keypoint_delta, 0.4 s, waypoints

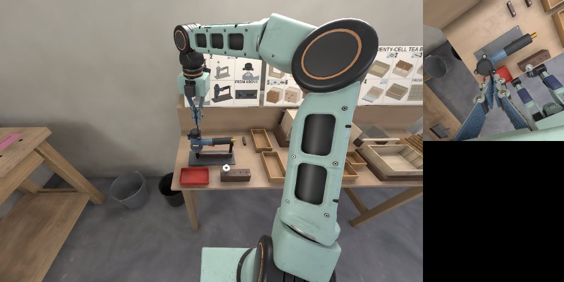R -57 369 503, 1 100 1, 97 -1 -25, 3. Base. Camera 1473, 0 70 72, 100 0 0

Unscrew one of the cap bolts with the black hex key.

R497494500505500489497500507 B500500500
